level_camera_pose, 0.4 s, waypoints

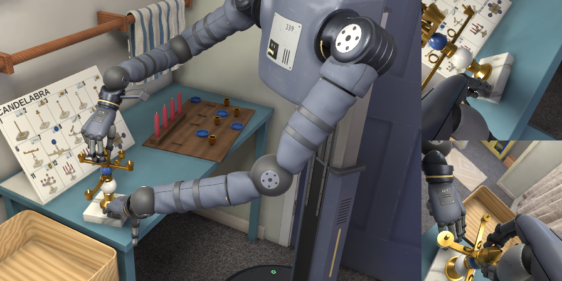R -279 685 1102, 0 100 0, -40 0 -92, 18, tips 12 29 124, 23 62 125, 6 62 125, -10 43 56, -22 42 51. L -214 851 1001, -18 98 9, 51 17 -84, 96, tips 15 12 123, 21 -106 124, 4 -106 125, -13 -107 122, -28 -104 102. Base. Camera 882, 1 49 87, 100 -3 0
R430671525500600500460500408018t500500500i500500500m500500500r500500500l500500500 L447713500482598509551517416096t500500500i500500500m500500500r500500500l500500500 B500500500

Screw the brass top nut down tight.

R430671525500600500442500419003t510522493i498489496m500490496l501499501 L447713500483598508551516416096m501504501
